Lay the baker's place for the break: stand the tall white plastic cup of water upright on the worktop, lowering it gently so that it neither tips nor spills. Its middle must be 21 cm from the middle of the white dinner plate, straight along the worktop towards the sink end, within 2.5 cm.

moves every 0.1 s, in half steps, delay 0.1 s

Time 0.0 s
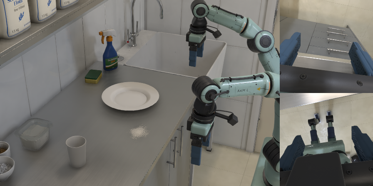C530 R560700670500600500540500592094e626677668 L546711522500600500460500408094e615668547

hold
R500494500e500494500 L500494500
R498480500e500478500 L498480500e501482494
R498460500e500456502 L498462500e503464491
R496444501e501442504 L496446503e500450490
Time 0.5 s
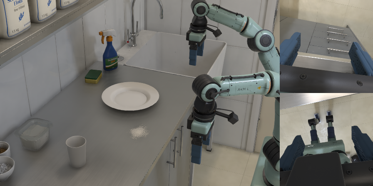C530 R560698670500600500540500592094e626676668 L546709522500600500460500408094e615667546

R496434501500500502500e499434506 L496436503e501444492
R496436503e503432508 L496436501500500500500e499444496
R498442502e508430511 L498442500e502444498
R502454500e513428516 L502454500e504444499
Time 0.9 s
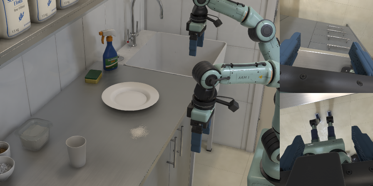C530 R559687670499600500540500592094e626665668 L545698523500600500460500408094e615658545

R502472500500500498500e520430519 L502470500e508448499
R504490499 L504488497e508468497
hold
hold
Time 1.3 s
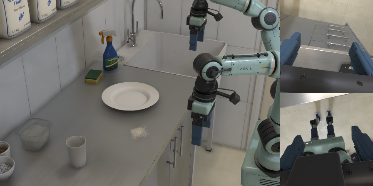C530 R559682671500600500540500592094e628653671 L545693523500600500460500408094e615649545

hold
R502496498
hold
L493500505498502500500
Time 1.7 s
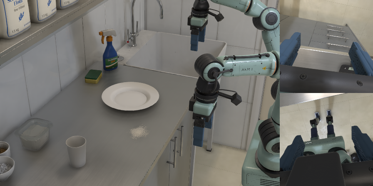C530 R560682670500600500540500592094e629653671 L546693522500600500460500408094e616649544

L487502508492508501500
L478504512486516500500
L463508521480524502500
L452510527474530503500
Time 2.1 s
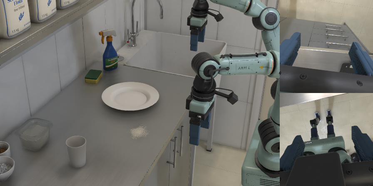C530 R560682670500600500540500592094e629653671 L543694524499600495455495411094e615649545

L447512532470534503500
L447514532470534503500
L449516533470534503500
L447516534470536503500
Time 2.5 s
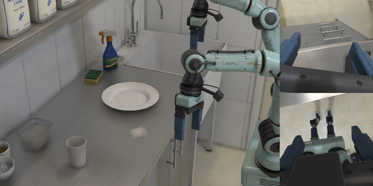C530 R560682670500600500540500592094e629653671 L534696529495597478438480424094e612649545

L447516534470536503500
L447516534470536503500
L449518533470534505500
L449518533470534505500
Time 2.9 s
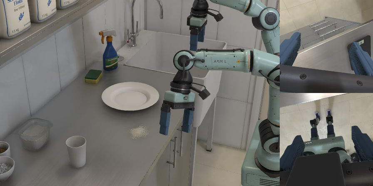C530 R560682670500600500540500592094e629653671 L525699535487592462424466444094e607649546

L449518535469534506500
L447520536468534504500
L447520536470536503500
L447520536470536503500
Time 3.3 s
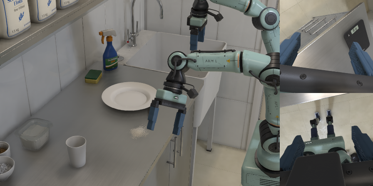C530 R560682670500600500540500592094e629653671 L516703541475583450416455468094e602650547

L449520535470536503500
L449522535470534503500
L448522538470534503500
L448522538470534503500
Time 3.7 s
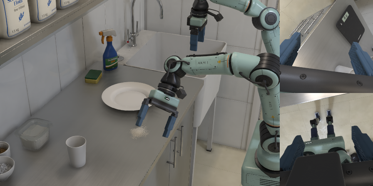C530 R560682670500600500540500592094e629653671 L507706547462572442413451496094e596651549

L448522538470536503500
L450522537470536505500
L450522537470536505500
L450524537470534503500
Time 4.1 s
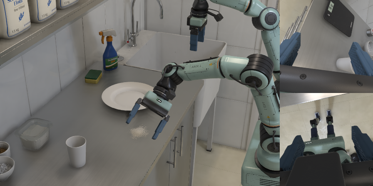C530 R560682670500600500540500592094e629653671 L497710554448560440416451524094e590653551

L448526538470534503500
L447526536470534503500
L447526536470536503500
L448526538470536503500
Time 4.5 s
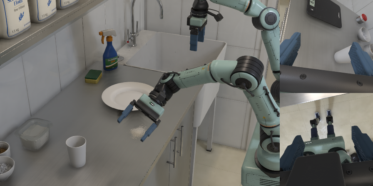C530 R560682670500600500540500592094e629653671 L488715560434548442425456549094e583656554

L448526538468536504500
L447526536469536506500
L449528533470534505500
L449530533470534503500
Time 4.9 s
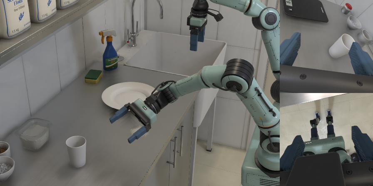C530 R560682670500600500540500592094e629653671 L479720567421536450439466572094e576659556

L447530534470536503500
L447530532470536503500
L446530528470536503500
L445532524470534503500
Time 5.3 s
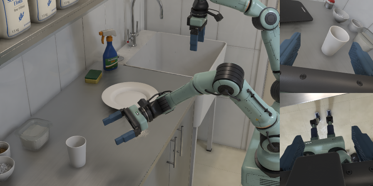C530 R560682670500600500540500592094e629653671 L470725573411526462457479588094e570664558

L447532520470534503500
L450530517472532503500
L461524509478526504500
L472516503484518503500
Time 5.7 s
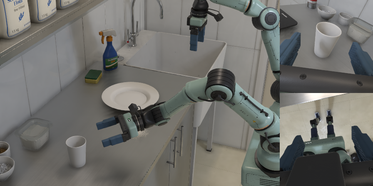C530 R560682670500600500540500592094e629653671 L460730576405519477476495597094e564669559

L486510500
hold
L500500500500502500500
L500500500
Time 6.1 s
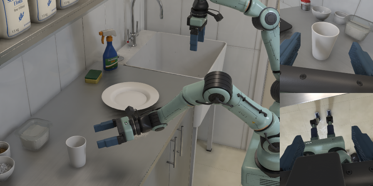C530 R560682670500600500540500592094e629653671 L458732577403517482481500598094e562671558

hold
hold
L487508496
L470518493
L447534487
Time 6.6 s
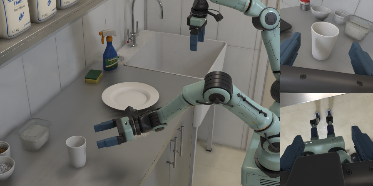C530 R560682670500600500540500592094e629653671 L457732576403517482482500598094e561672558

L428540484
L420540482e454562502
L420532484
L432522486
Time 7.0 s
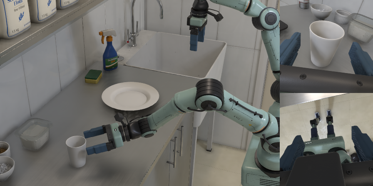C530 R560682670500600500540500592094e629653671 L446738574403517482482500598094e554680559

L443512490
L458506491
L468502493
hold
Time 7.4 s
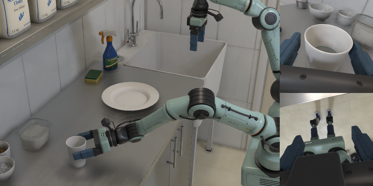C530 R560682670500600500540500592094e629653671 L435742572403517482482500598094e549688560

L492500499
hold
L500500500500500500497
L500500500
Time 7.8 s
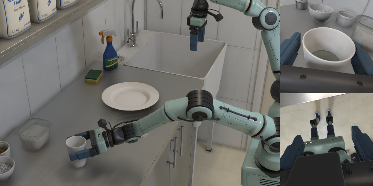C530 R560682670500600500540500592094e629653671 L433742571403517482482500598094e548690561

L498500500500500500497
hold
L500500500500500500497
L500500500
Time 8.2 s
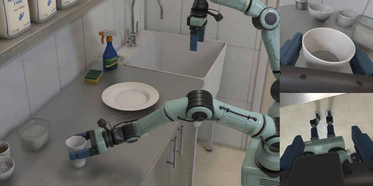C530 R560682670500600500540500592094e629653671 L433742571403517482482500598088e548690561

L500500500500500500497
hold
L500500500500500500497
hold
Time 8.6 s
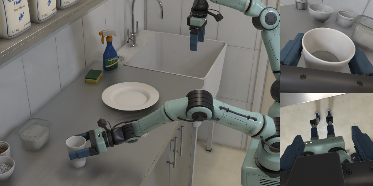C530 R560682670500600500540500592094e629653671 L433742571403517482482500598079e548690561

L500500500500500500497
hold
L500500500500500500497
hold
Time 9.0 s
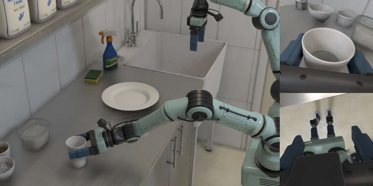C530 R560682670500600500540500592094e629653671 L433742571403517482482500598076e548690561

L500500500500500500497
L500500500500500500497
L500500500500500500497
L500500500500500500497
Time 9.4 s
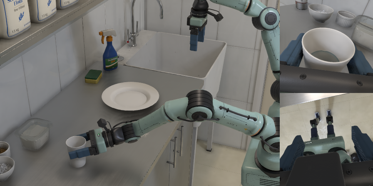C530 R560682670500600500540500592094e629653671 L433742571403517482482500598076e548690561

L500500500500500500497
L500500500500500500497
L500498500500500500497
L500486502500500500497
L502470502500500500497
L505448505500500500497
L508440509500500500497
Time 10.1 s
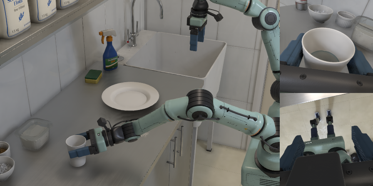C530 R560682670500600500540500592094e629653671 L433740571403517482482500598076e549689561

L510444512
L510458512
L508476509
L503490504
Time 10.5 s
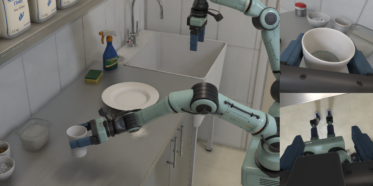C530 R560682670500600500540500592094e629653671 L435730573403517482482500598076e553682562

hold
L500498500500500500497
L500500500500500500497
L500500500500500500497
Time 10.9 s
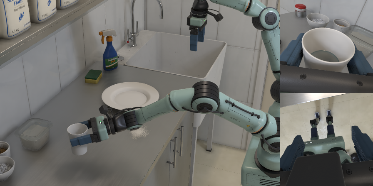C530 R560682670500600500540500592094e629653671 L435729574403517482482500598076e553682562

L500500500500500500497
L500498500500500500497
L500498500500500500497
L500498500500500500497
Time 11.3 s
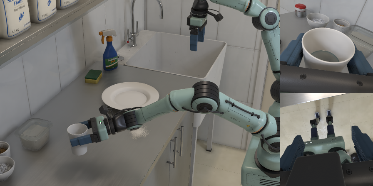C530 R560682670500600500540500592094e629653671 L435729574403518482482500598076e553682562

L500500500500500500497
L500500500500500500497
L504500509500500500497
L510498523500500500497
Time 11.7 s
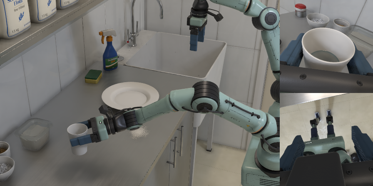C530 R560682670500600500540500592094e629653671 L435729574403518482482500598076e553682562

L520498545500500500497
L528498568500502500500
L537498591500506500500
L544498610500510500500
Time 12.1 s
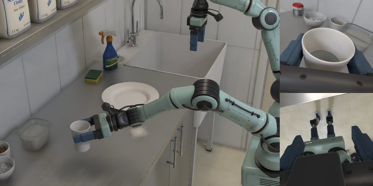C530 R560682670500600500540500592094e629653671 L437729580403518482482500598076e553681564

L550498623500514500500e507488529
L552498631500518500500
L553498635500522500500
L553500635500526500500
